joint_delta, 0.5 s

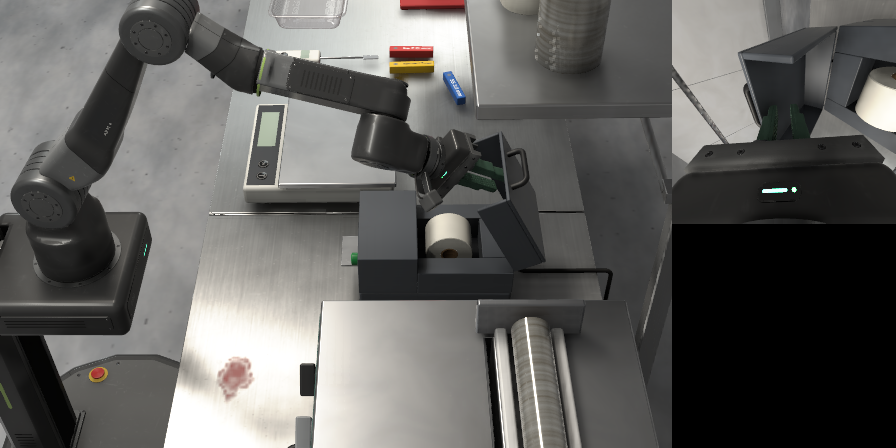R joints 6 43 60 42 27 48, 824 -64 227, 82 22 -53, -54 0 -84, 18. Torso joints 488. Camera 670 -1270 1303, -6 72 -70, 100 4 -5

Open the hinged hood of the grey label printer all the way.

R493587377493495511501
